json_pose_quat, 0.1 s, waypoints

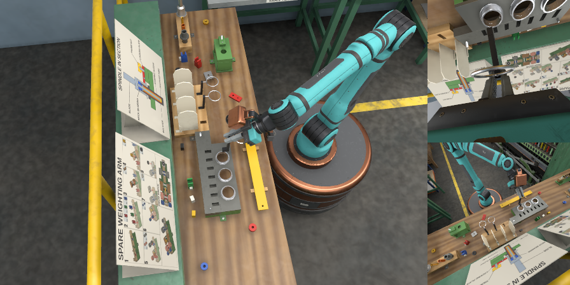R 597 -40 1033, 75 -35 -56, 42 91 -1, 11. Camera 975 459 2227, -24 -38 -89, -85 53 0
{"arm": {"position": [0.597, -0.040, 1.033], "rotation": [0.458, 0.187, 0.863, -0.103], "gripper": 0.011}}

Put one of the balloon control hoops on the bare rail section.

{"arm": {"position": [0.675, 0.039, 1.032], "rotation": [0.471, 0.180, 0.858, -0.097], "gripper": 0.000}}
